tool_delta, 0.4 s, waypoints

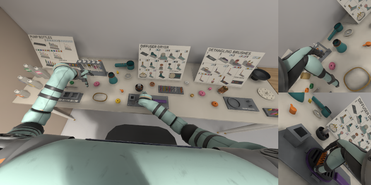R 38 686 344, 3 100 0, 9 0 100, 37, tips 13 5 105, 13 72 106, 5 37 59. L -349 520 410, 0 100 -1, -8 -1 -100, 81, tips 13 10 103, 18 -89 104, 3 -89 105. Base. Camera 722, 0 86 51, 100 0 0

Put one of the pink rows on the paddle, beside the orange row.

R499501491500500500507t500495500i500505500m500500502 L500500500500500500500 B500500500
